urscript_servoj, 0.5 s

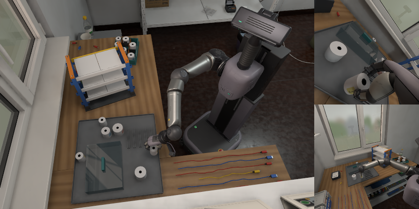R joints 103 6 67 60 -105 -82 99, 636 -23 120, 0 0 -100, 71 -70 0, 35, tips 13 14 104, 20 62 105, 5 62 105, -8 34 51. Torso joints 704. Base. Camera 896 322 1207, -35 -42 -84, -77 64 0
servoj([1.7915, 0.1089, 1.1614, 1.0426, -1.8310, -1.4353, 1.7365])
rq_move(145)
set_thumb([0.013, 0.014, 0.104])
set_index([0.020, 0.062, 0.105])
set_middle([0.005, 0.062, 0.105])
set_ring([-0.008, 0.034, 0.051])
set_torso([0.704])
set_base([0.000, 0.000, 0.0000])

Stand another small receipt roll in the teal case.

servoj([1.9843, 0.5295, 1.1402, 1.7125, -1.8403, -1.5774, 2.0019])
rq_move(192)
set_thumb([0.014, 0.033, 0.100])
set_index([0.019, 0.052, 0.103])
set_middle([0.005, 0.054, 0.103])
set_ring([-0.008, 0.035, 0.048])
set_torso([0.703])
set_base([0.000, 0.000, -0.0002])
